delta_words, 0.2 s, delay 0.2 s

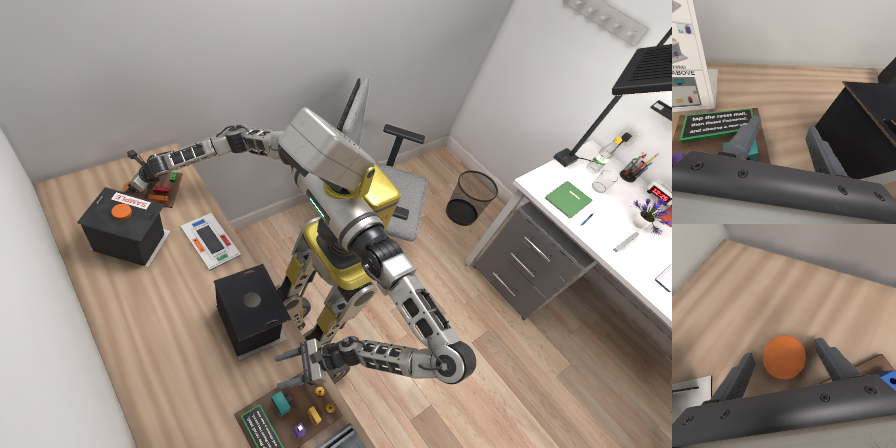R -548 1309 1108, -62 77 16, 25 0 97, 84. L 52 1217 419, -87 47 -16, -18 0 98, 64. Base. Camera 2141, 13 78 61, 99 -17 0

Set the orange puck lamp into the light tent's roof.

R left 2 down 3 away 1 tipaway 0 close 40 L right 0 B500500500
